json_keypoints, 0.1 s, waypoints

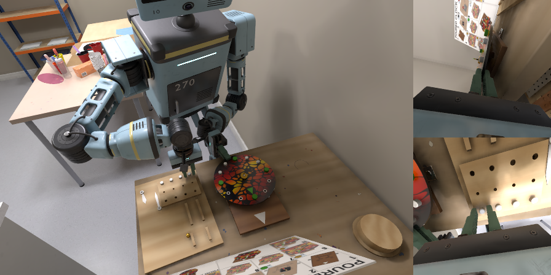R 386 -207 31, 0 0 -100, -22 -98 0, 22. L 413 -47 34, 100 -8 0, 0 -1 -100, 6. Base. Camera 873 -361 685, -65 33 -69, 51 85 -8
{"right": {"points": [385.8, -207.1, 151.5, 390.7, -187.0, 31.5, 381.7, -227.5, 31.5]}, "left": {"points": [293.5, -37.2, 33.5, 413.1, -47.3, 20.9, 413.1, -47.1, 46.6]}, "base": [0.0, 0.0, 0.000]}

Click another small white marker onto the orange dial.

{"right": {"points": [385.6, -207.0, 151.3, 388.2, -197.3, 31.3, 383.9, -216.8, 31.4]}, "left": {"points": [293.7, -37.1, 33.3, 413.3, -47.2, 22.8, 413.4, -46.9, 42.8]}, "base": [-0.1, 0.0, 0.000]}
